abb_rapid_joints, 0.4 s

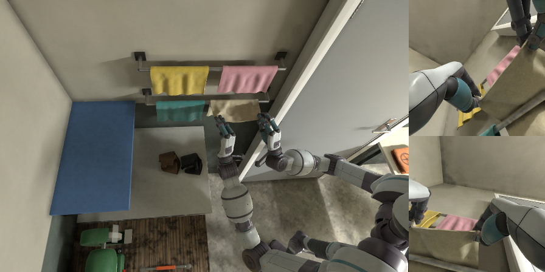R joints 45 26 -44 118 -92 -60 86, 701 -100 1294, 94 -26 23, -23 5 97, 0, tips 20 47 154, 27 65 155, 6 62 153. L joints 44 10 -19 98 23 19 -3, 824 47 1287, 90 -37 22, 20 -9 -97, 0, tips 16 -45 153, 26 -63 155, 5 -61 155. Torso joints 524. Base. Camera 500 587 2227, 29 -40 -87, -71 -70 8
T_ROB_R: MoveAbsJ [45.2,26.4,-44.2,117.9,-92.4,-60.0,85.9], vmax, fine, tool0;
T_ROB_R: g_MoveTo 0.0;
T_ROB_R: Set_thumb [19.5,47.2,153.8];
T_ROB_R: Set_index [27.0,65.1,155.4];
T_ROB_R: Set_middle [5.9,62.1,153.1];
T_ROB_L: MoveAbsJ [43.6,10.2,-18.9,98.4,22.8,19.5,-3.1], vmax, fine, tool0;
T_ROB_L: g_MoveTo 0.0;
T_ROB_L: Set_thumb [16.3,-44.7,152.7];
T_ROB_L: Set_index [26.1,-63.2,154.7];
T_ROB_L: Set_middle [4.6,-61.3,154.9];
Set_torso [524.3];
Set_base [0.0,0.0,0.0];

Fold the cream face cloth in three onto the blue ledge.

T_ROB_R: MoveAbsJ [47.6,22.1,-41.5,123.6,-77.2,-58.0,69.6], vmax, fine, tool0;
T_ROB_R: g_MoveTo 0.5;
T_ROB_R: Set_thumb [25.0,77.4,141.3];
T_ROB_R: Set_index [28.9,42.2,145.7];
T_ROB_R: Set_middle [6.5,55.7,149.8];
T_ROB_L: MoveAbsJ [45.7,11.3,-15.5,105.3,24.8,3.4,-2.3], vmax, fine, tool0;
T_ROB_L: Set_thumb [24.3,-72.7,142.0];
T_ROB_L: Set_index [28.4,-44.2,146.8];
T_ROB_L: Set_middle [6.5,-51.4,149.6];
Set_base [0.1,0.1,0.0];
